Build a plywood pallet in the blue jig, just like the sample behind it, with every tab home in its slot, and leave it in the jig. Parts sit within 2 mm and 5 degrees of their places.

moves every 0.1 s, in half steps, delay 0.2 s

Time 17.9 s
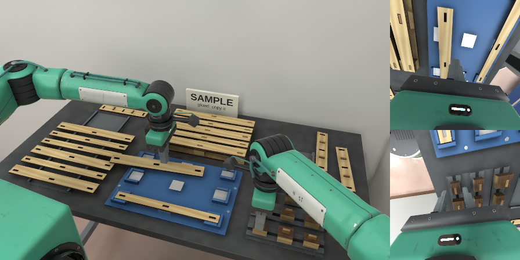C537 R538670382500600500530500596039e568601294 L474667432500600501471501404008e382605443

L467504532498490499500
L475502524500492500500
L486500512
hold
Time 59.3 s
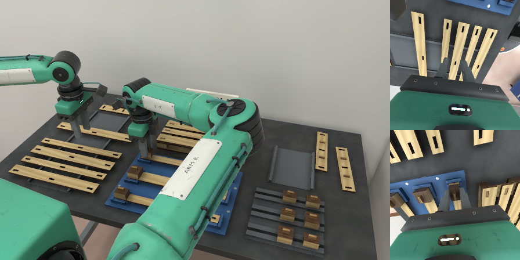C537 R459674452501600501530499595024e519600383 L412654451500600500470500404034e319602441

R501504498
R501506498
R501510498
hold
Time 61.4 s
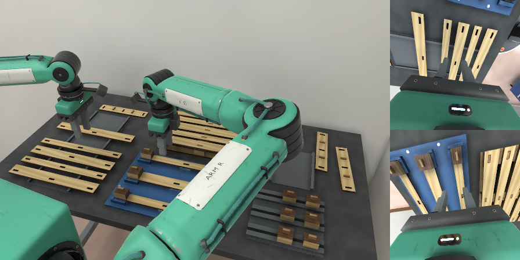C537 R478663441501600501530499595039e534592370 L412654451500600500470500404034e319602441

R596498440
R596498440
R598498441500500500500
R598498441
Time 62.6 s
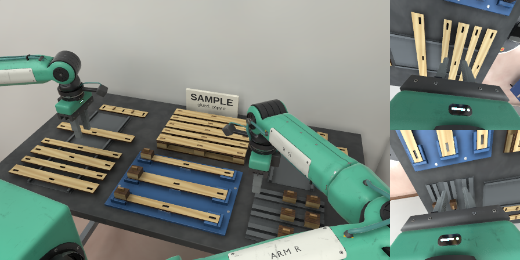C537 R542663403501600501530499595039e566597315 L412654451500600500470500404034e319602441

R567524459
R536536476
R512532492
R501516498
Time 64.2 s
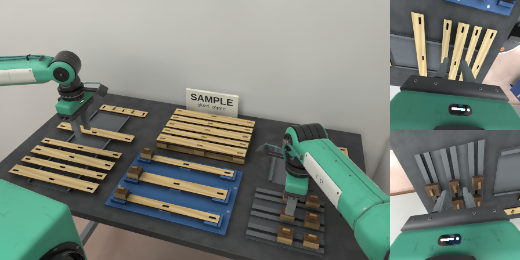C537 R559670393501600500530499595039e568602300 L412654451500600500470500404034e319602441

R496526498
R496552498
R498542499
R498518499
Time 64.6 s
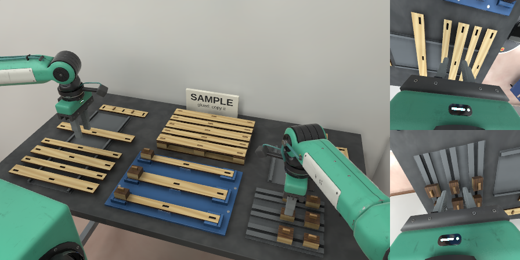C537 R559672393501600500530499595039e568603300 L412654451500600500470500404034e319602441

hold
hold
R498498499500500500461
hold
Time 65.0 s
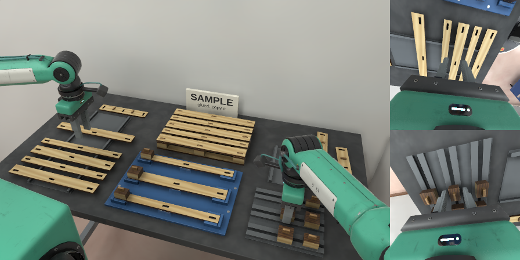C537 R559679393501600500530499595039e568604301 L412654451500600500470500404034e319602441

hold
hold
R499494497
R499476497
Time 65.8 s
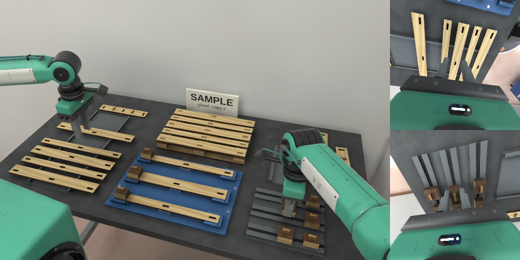C537 R558672393501600500530499595024e568603300 L412654451500600500470500404034e319602441

R404482508e495486537
R393496507e495488543
R393498507e493486549
R393498507e489486558
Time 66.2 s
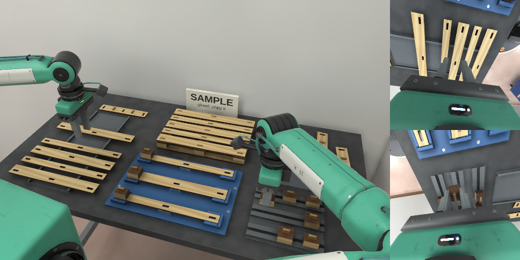C537 R541665395501600500530499595024e568599304 L412654451500600500470500404034e319602441

R393498507
R393498507
R393498507
R393498507e474484578
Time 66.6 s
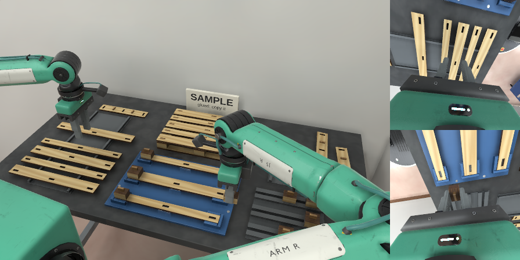C537 R518665397501600500530499595024e566596316 L412654451500600500470500404034e319602441

R395500508
R395498508
R397502507
R413514505
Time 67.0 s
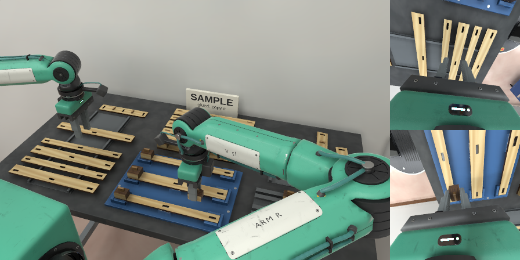C537 R495665399501600500530500595024e561593332 L412654451500600500470500404034e319602441

R434530503e467506560
R462538502
R487534501
R498520499
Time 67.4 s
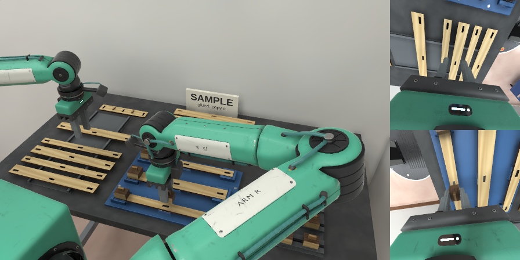C537 R477670401501600500530500595024e553593348 L412654451500600500470500404034e319602441

hold
hold
hold
hold
hold
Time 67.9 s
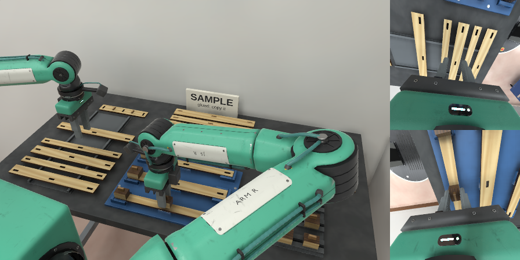C537 R477674401500600500530500595024e552595350 L412654451500600500470500404034e319602441

hold
R502498496
hold
hold
R501500498
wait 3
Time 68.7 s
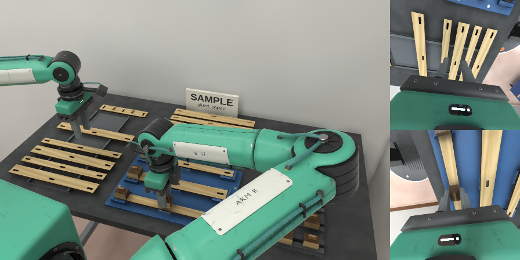C537 R477674401500600500530500595024e552595350 L412654451500600500470500404034e319602441

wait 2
R498500499500502500500
R498502499
R498504499
R501504498
R501504498
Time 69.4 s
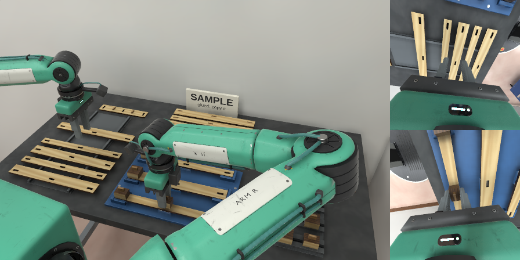C537 R477674401500600500531500595024e552596350 L412654451500600500470500404034e319602441

R499504497
R499506497
R499510497
hold
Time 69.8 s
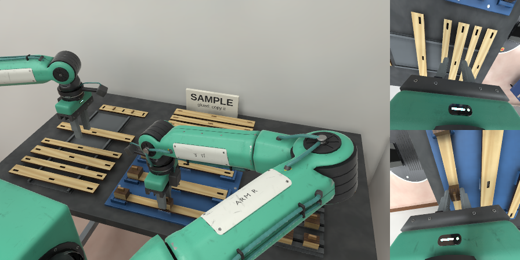C537 R477675401500600500531500595024e552596351 L412654451500600500470500404034e319602441

hold
R501504498500500500510
hold
hold
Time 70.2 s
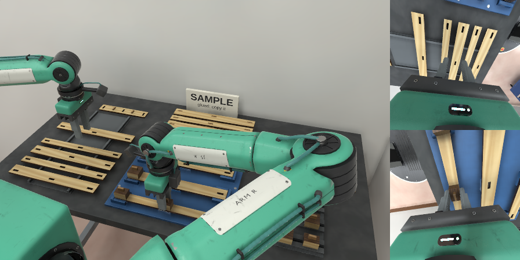C537 R477676401500600501531499595024e552597351 L412654451500600500470500404034e319602441

R498498499
R499494497
R499476497
R503456497500500500516
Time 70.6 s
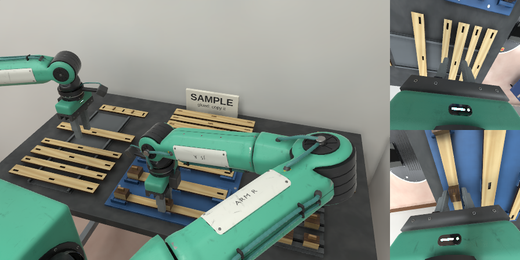C537 R477677401500600500531500595034e552597351 L412654451500600500470500404034e319602441

R516440494
R531434489
R560454480e531480437
R585480473e540498419
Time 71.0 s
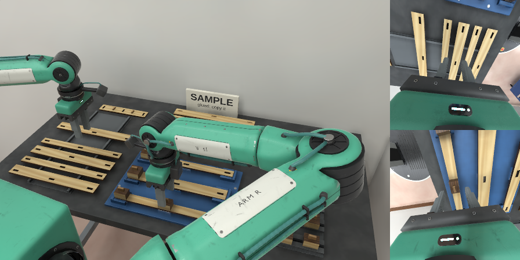C537 R479667400500600500531500595050e553593348 L412654451500600500470500404034e319602441

R596496468e545512408
R598500467e538516408
R597498469e531516411
R597498471e525518413
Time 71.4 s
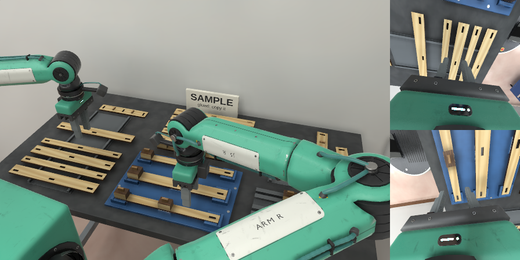C537 R497663394500600501531500595050e561592331 L412654451500600500470500404034e319602441

R597498471e519518417
R597500469e514518419
R596498468
R595498470501500498500
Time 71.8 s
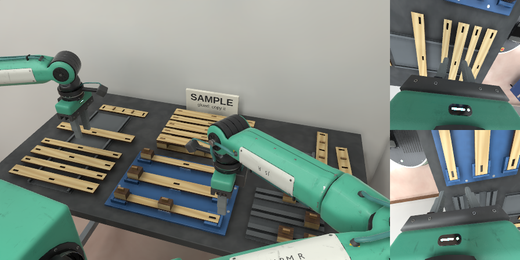C537 R519663388500600500531500595050e567596311 L412654451500600500470500404034e319602441

R597498471
R595500470
R587510473e499514454
R575520477e499512467
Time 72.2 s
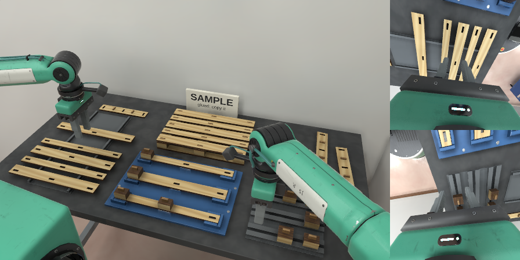C537 R540663381500600501531499595050e568601294 L412654451500600500470500404034e319602441

R546530484e499506482
R518534492e500506494
R504520500
hold
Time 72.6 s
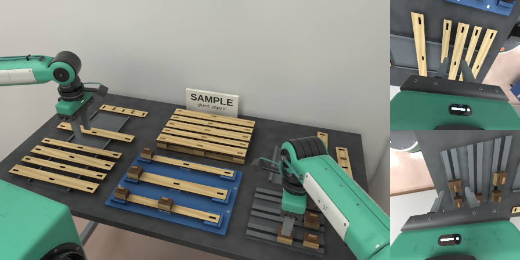C537 R554668377500600500531499595050e568604285 L412654451500600500470500404034e319602441

hold
hold
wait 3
R496498500
hold
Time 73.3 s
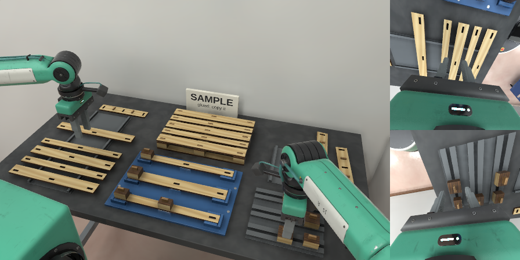C537 R554670377501600500531499595050e568604285 L412654451500600500470500404034e319602441

hold
hold
R496526498
R496550498
R499542497
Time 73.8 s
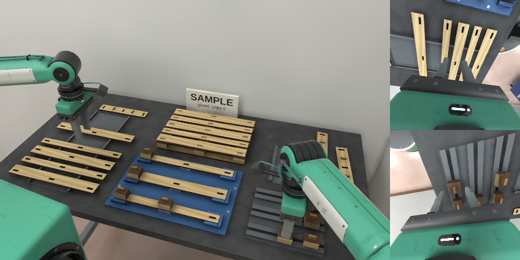C537 R554670377501600500531499595050e568604285 L412654451500600500470500404034e319602441

R501518498
R498504499
hold
hold
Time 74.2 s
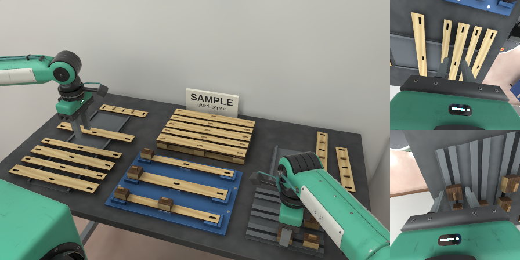C537 R554679377501600500531499595050e568606286 L412654451500600500470500404034e319602441

R499498497500500500460
R499498497500500500460
R498498499500500500463
hold
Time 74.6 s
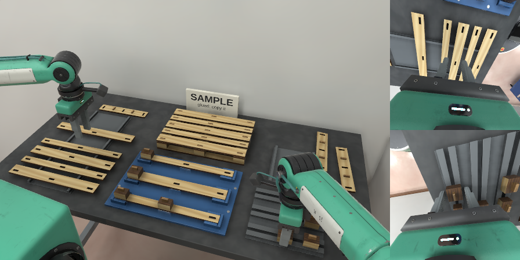C537 R554679377501600500531499595037e568606286 L412654451500600500470500404034e319602441

R498494499
R496472498
R491450501
R467446517
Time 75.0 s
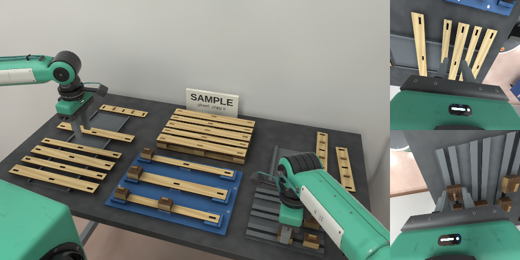C537 R554678377501600500531500595035e568606286 L412654451500600500470500404034e319602441

R440454536
R418472551e502472574
R407488557e498470588
R403496557
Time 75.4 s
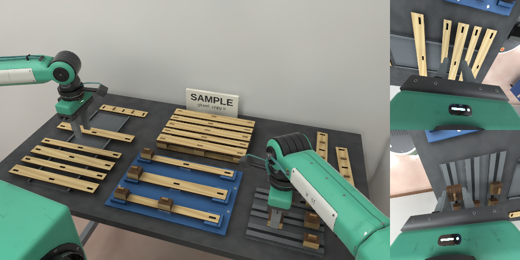C537 R545668383501600500531499595035e568603291 L412654451500600500470500404034e319602441

R403498557
R405498558
R403498557e473482606
R403498557
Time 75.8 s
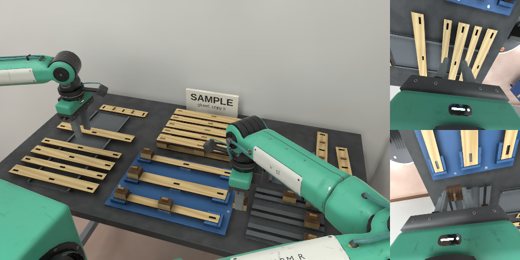C537 R524667396501600500531500595035e567598311 L412654451500600500470500404034e319602441

R405498558
R405498558
R405500556e450492599
R409504553e446494593
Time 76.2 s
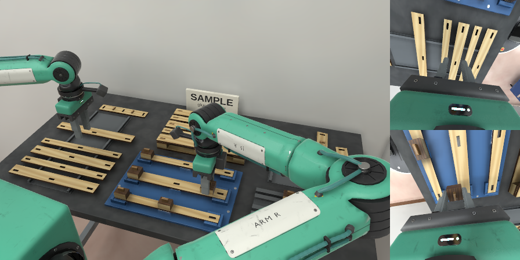C537 R504667409501600500531500595035e560595333 L412654451500600500470500404034e319602441

R419512549
R446526532
R475534513
R493522501
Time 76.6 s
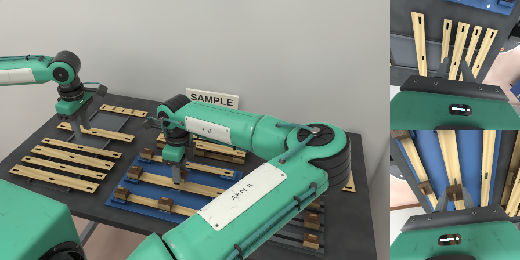C537 R485670421501600500531500595035e549594353 L412654451500600500470500404034e319602441

R501506498
hold
hold
hold
hold
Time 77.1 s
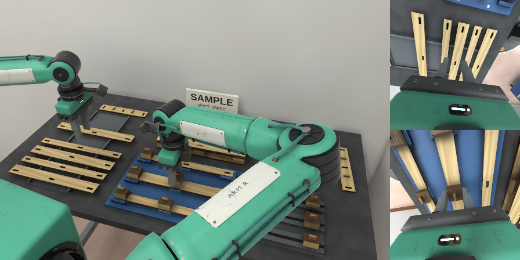C537 R483674422501600501531499595035e547597357 L412654451500600500470500404034e319602441

hold
hold
R502500496
hold
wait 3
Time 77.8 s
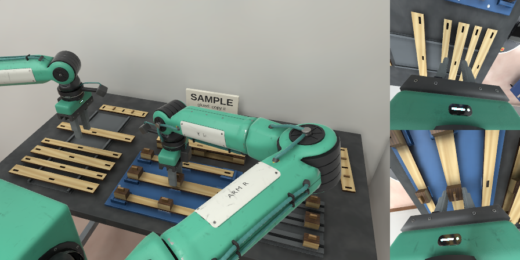C537 R484674422501600501531499595035e548597357 L412654451500600500470500404034e319602441

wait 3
R499500497
R499502497
R501504498
hold
R501502498
R499506497
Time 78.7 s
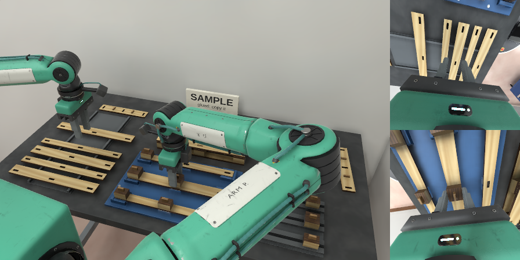C537 R484675422501600500531499595035e547597357 L412654451500600500470500404034e319602441

R499510497
R501510498
hold
hold
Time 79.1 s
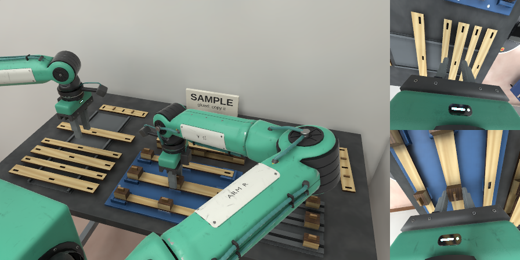C537 R483676421500600501531499595035e547598357 L412654451500600500470500404034e319602441

R501502498500500500510
hold
hold
hold
R501486498
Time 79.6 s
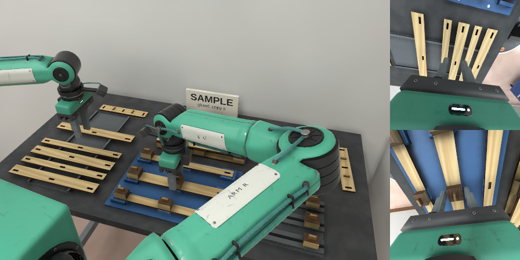C537 R484677421500600500531499595045e548599357 L412654451500600500470500404034e319602441

R501466498
R508446497500500500494
R522434494
R548444489e519472465
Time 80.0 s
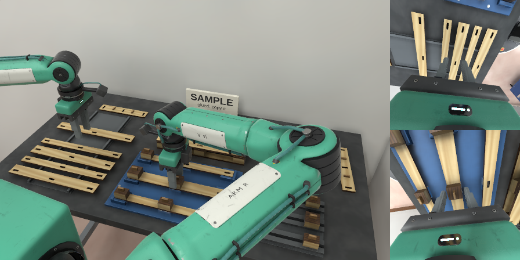C537 R484674422500600501531499595045e548597357 L412654451500600500470500404034e319602441

R578468485
R596488482
R603498482
R603500482
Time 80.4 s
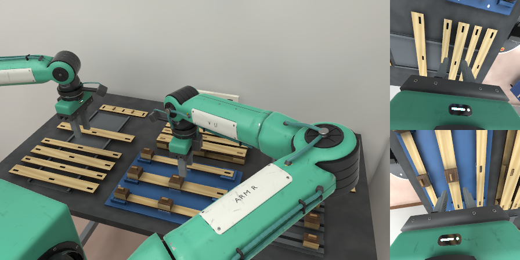C537 R494663420501600501531499595039e552592348 L411654451500600500470500404034e319602441

R600500483e528508442
R598498482e521504448
R600498483
R600498483
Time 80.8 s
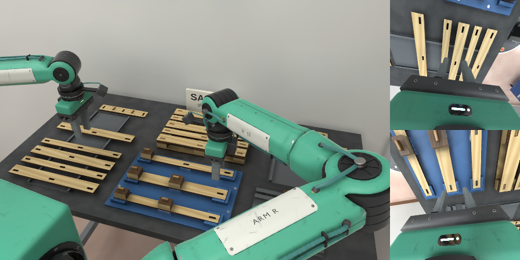C537 R516663416500600500531500595039e560594334 L412654451500600500470500404034e319602441

R601498481
R599498481
R598498482e510506465
R593504485e507504473
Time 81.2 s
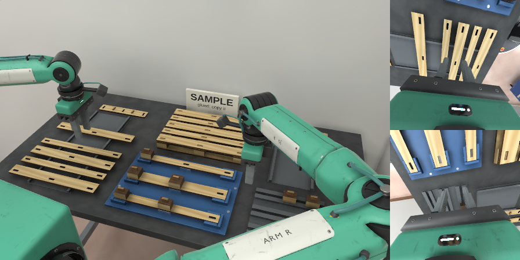C537 R538663412500600500531500595039e564597323 L412654451500600500470500404034e319602441

R586514486
R566526488
R533534494
R510530498
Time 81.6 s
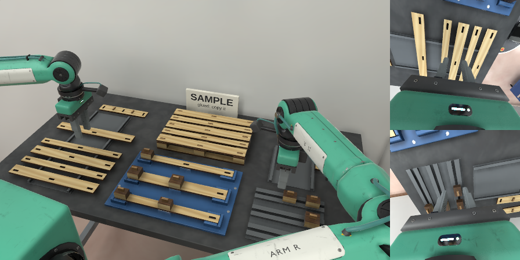C537 R559664409500600500531500595039e566599316 L412654451500600500470500404034e319602441

hold
hold
hold
hold
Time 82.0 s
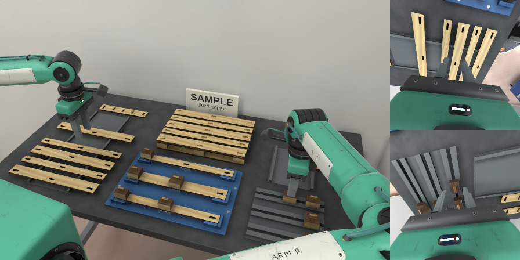C537 R564670408501600500531500595039e567601315 L412654451500600500470500404034e319602441

hold
R498498499
hold
R496498500
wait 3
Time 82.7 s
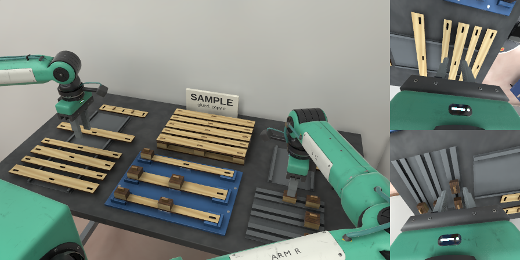C537 R564670408501600500531500595039e567601315 L412654451500600500470500404034e319602441

R498526499
R498552499502500501500
R499544497
R499518497
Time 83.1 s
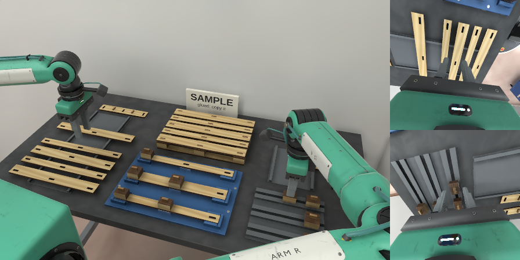C537 R564672408501600500531499595039e567602316 L412654451500600500470500404034e319602441

hold
hold
R498498499500500500461
hold
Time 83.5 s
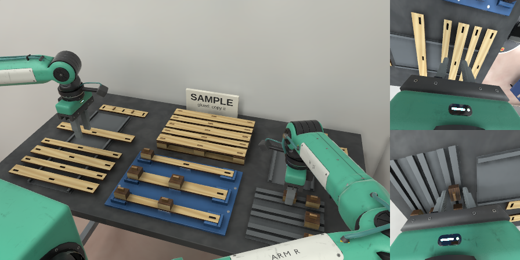C537 R564679408501600501531499595039e567604316 L412654451500600500470500404034e319602441

hold
hold
R498494499
R498474499
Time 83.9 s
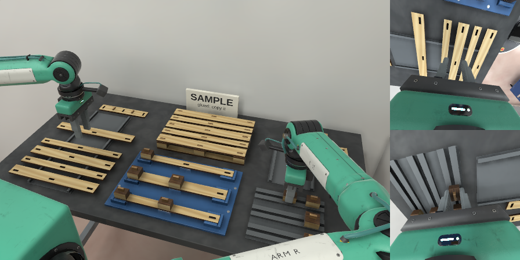C537 R564679408500600501531499595024e567604316 L412654451500600500470500404034e319602441

R493452501
R467446512e494476519
R437452526e489472537
R416470536
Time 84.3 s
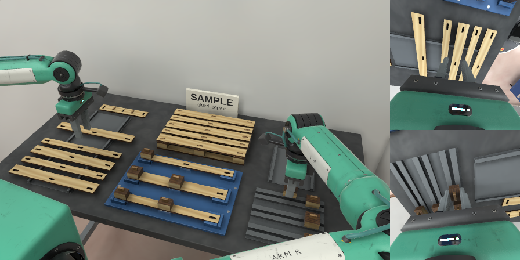C537 R563672409500600501531499595024e567603315 L412654451500600500470500404034e319602441

R403488542
R399496545
R400498543
R400498543e469490574
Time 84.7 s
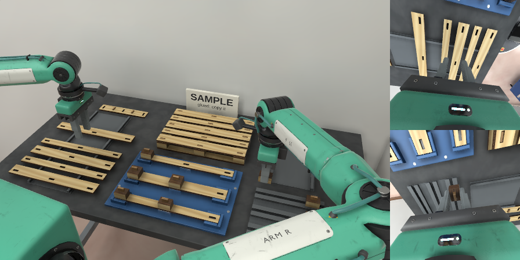C537 R544667418501600501531499595024e564599325 L412654451500600500470500404034e319602441

R397498544
R397498544
R400498543
R401496545
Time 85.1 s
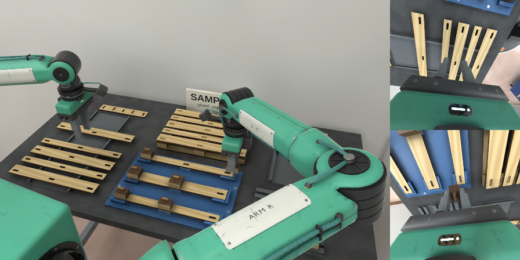C537 R522667428501600501531499595024e558597340 L412654451500600500470500404034e319602441

R402500544e446498577
R405506541e444496572
R416512536e447506565
R445526523
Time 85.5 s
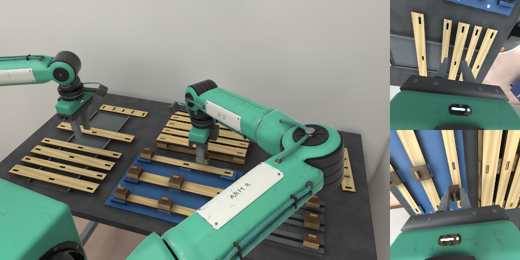C537 R500668438500600501531499595024e548596356 L412654451500600500470500404034e319602441

R475534509
R493522501
hold
hold
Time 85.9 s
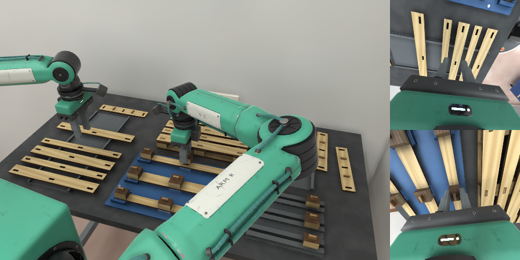C537 R490674443500600501531499595024e541598365 L412654451500600500470500404034e319602441

hold
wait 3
R502498496
hold
R502498496
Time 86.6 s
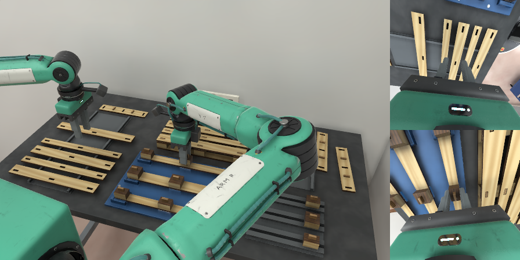C537 R490674443500600501531499595024e540599366 L412654451500600500470500404034e319602441

hold
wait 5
R501502498501498498500
R499504497
hold
